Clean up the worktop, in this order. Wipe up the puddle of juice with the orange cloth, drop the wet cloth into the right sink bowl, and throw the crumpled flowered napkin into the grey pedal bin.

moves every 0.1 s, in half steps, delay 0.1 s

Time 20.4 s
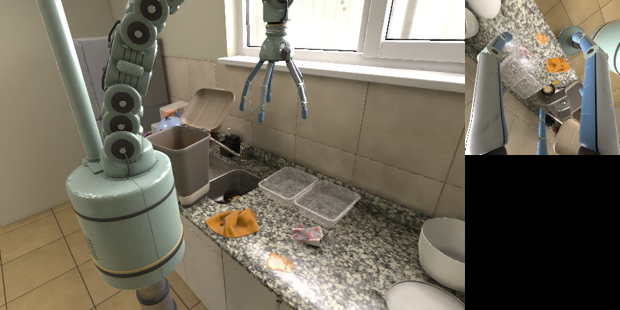C527 R528561443500600500435500576182t500400692i595469692m559581692r441581692l405469692e478476434

hold
R494514506t500506500i494502500m497495500r503495500l506502500
R485536515t500512500i489504500m493491500r507491500l511504500
R477562525t500511500i489504500m493491500r507491500l511504500
R466582532t500509500i490503500m494491500r506491500l510503500
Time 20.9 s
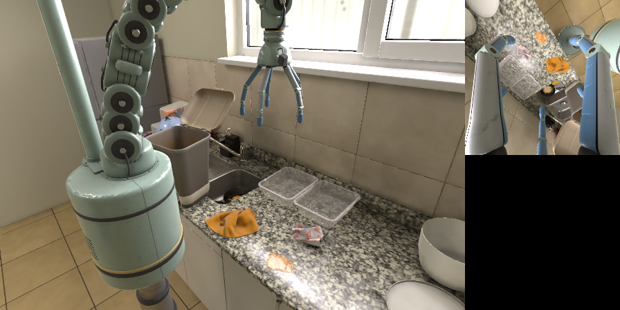C527 R526568446500600500435500576166t500411692i584473692m552572692r448572692l416473692e477477435

R462590536t500506500i490503500m494491500r506491500l510503500
R460592538t500505500i490503500m494491500r506491500l510503500
R460594538t500505500i490503500m494491500r506491500l510503500
R462596538t500507500i490503500m494491500r506491500l510503500
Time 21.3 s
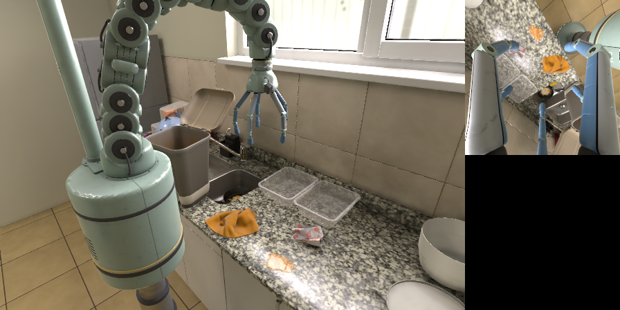C527 R517589453500600499435500576143t500418692i572476692m545561692r455562692l428476692e475483439

R462596538t500508500i489503500m494491500r506491500l511503500
R460596538t500509500i489503500m493491500r507491500l511503500
R460596538t500509500i489503500m493491500r507491500l511503500
R462596538t500509500i496501500m497496500r506492500l504501500
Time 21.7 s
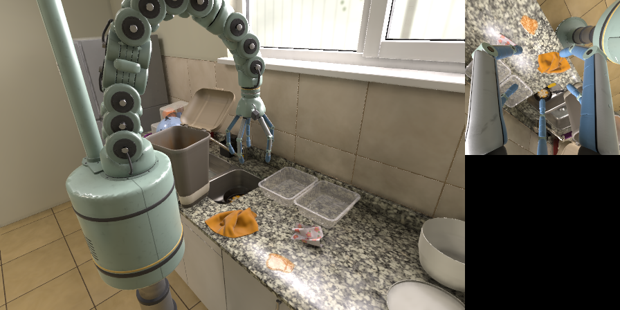C527 R508612463500600499435500576114t500431692i557481692m535549692r465549692l442481692e477492448

R460596538t500509500i496501500m497496500r503496500l504501500
R462596538t500509500i497501500m498497500r501498500l504501500
R462598534t500499500i498501500m499498500r501498500l502501500
R466598532t500508499i483505498m490486498r510486498l516505498
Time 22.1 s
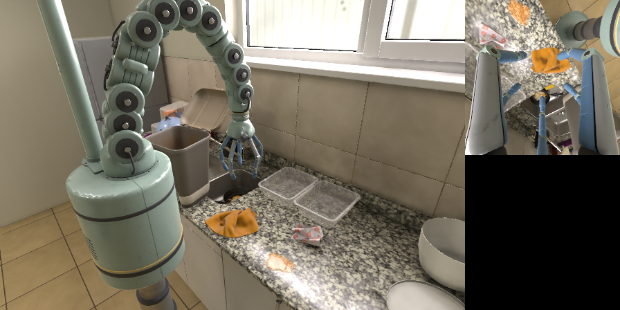C527 R501631469500600499435500576104t500439692i555482692m533546692r467546692l446482692e481504459

R470600530t500501500i499500500m500499500r500500499l501500500
R470604528t500505500r498503500
R475604525t500501500
R479600521
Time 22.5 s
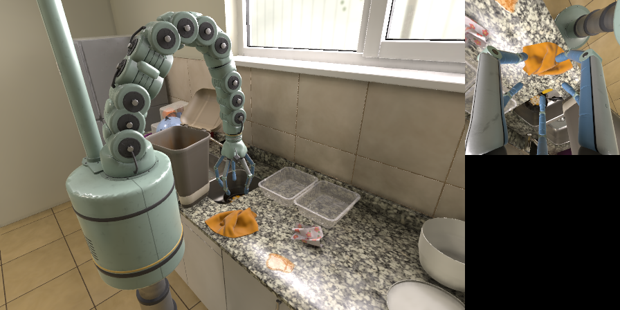C527 R495652475499600499435500576099t500443692i553483692m532545692r467545691l447483692e487522470

R483586515
R489566511
R494538508
R496516502
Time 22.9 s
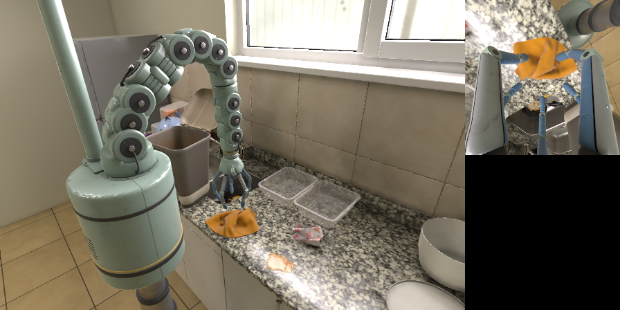C527 R492667478500600500435500576099t500444691i554483692m533545692r467545691l447483692e490536477

hold
hold
R502504500t500501500l501500500
R500524498t500505500i495501500m497496500r503496500l505502500
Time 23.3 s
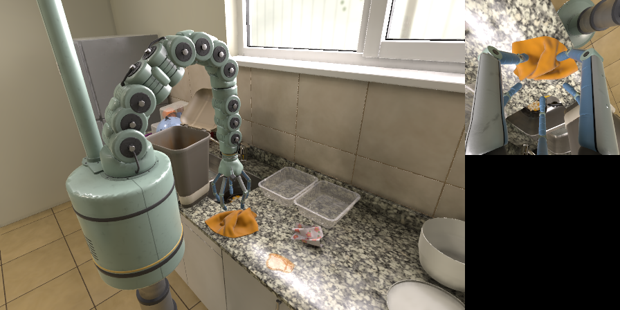C527 R492668478500600500435500576099t500444691i554483692m533545692r467545691l447483692e490536476

R500546494
R500562494t500505500r503496500l505502500
R500568494t500505500i495502500m497496500r503496500l505502500
R498572492t500505500i495502500m497496500r503496500l505502500
